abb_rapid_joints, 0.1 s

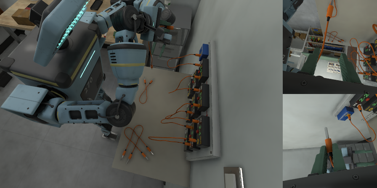R joints 103 -5 -47 94 50 -88 105, 440 157 533, 62 64 -46, 0 -58 -81, 13. L joints 104 67 -88 102 138 -76 112, 407 244 287, -12 -74 -66, 99 -17 0, 43. Torso joints 511. Base. Camera 449 -366 896, -10 46 -88, 98 22 0
T_ROB_R: MoveAbsJ [103.2,-5.1,-46.6,94.0,49.8,-87.9,105.0], vmax, fine, tool0;
T_ROB_R: g_MoveTo 12.6;
T_ROB_L: MoveAbsJ [104.2,67.5,-87.6,102.1,137.8,-75.8,112.0], vmax, fine, tool0;
T_ROB_L: g_MoveTo 43.0;
Set_torso [510.9];
Set_base [0.0,0.0,0.0];

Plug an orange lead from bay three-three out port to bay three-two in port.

T_ROB_R: MoveAbsJ [109.7,-6.4,-43.1,86.0,53.3,-88.4,101.2], vmax, fine, tool0;
T_ROB_R: g_MoveTo 0.2;
T_ROB_L: MoveAbsJ [104.5,65.6,-87.6,103.8,137.1,-73.2,114.6], vmax, fine, tool0;
Set_base [-0.1,0.0,0.0];
